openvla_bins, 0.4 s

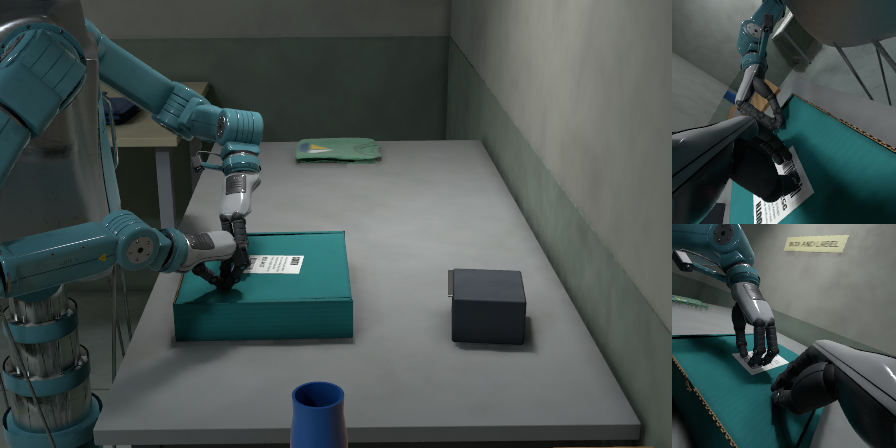R -180 87 1488, 12 61 78, 88 -43 20, 0, tips 15 41 124, 21 51 125, 5 51 125. L -158 54 1581, 14 95 29, 4 -30 95, 20, tips 16 -33 122, 21 -65 123, 4 -71 124. Base. Camera 681, -1 -94 -35

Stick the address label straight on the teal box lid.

128 128 128 128 128 128 0 128 128 128 128 128 128 128 128 128 133 128 127 128 128 128 33 126 144 134 128 120 131 128 126 130 128 128 128
